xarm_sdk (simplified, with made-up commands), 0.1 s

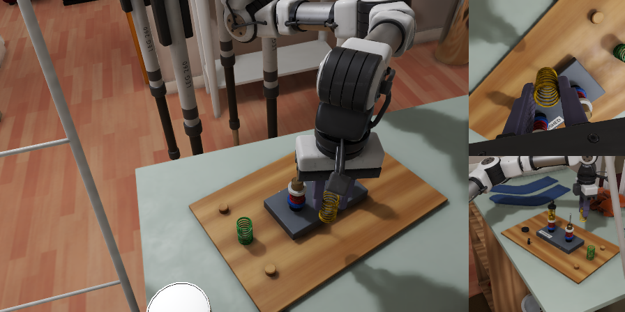R 769 -227 129, 0 -1 -100, -55 -83 1, 27. Base. Camera 1026 -535 624, -61 35 -71, 56 83 -8
arm.set_servo_cartesian([769.4, -227.2, 129.1, 179.2, -0.4, -33.4])
arm.set_gripper_position(211)
base.move(0.0, 0.0, 0.0)

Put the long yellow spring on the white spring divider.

arm.set_servo_cartesian([741.3, -225.6, 174.1, 179.3, -0.3, -33.5])
arm.set_gripper_position(189)
base.move(-0.1, 0.0, 0.0)
